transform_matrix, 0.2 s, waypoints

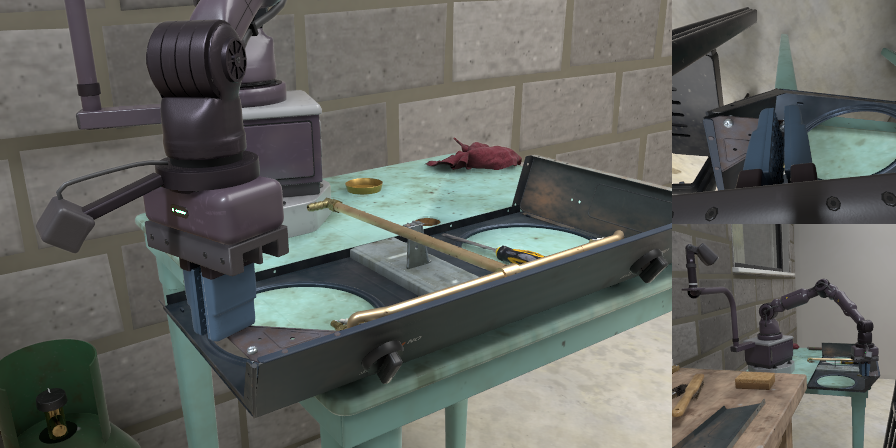R 510 -44 92, 0 0 -100, -78 -62 0, 6. Camera 960 -32 307, -93 16 -32, 18 98 -4
matrix: 0.621 -0.784 -0.002 0.510 -0.784 -0.621 -0.003 -0.044 0.001 0.003 -1.000 0.092; gripper: 0.006

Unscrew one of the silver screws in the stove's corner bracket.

matrix: 0.898 -0.440 -0.001 0.510 -0.440 -0.898 -0.003 -0.044 0.001 0.003 -1.000 0.092; gripper: 0.005
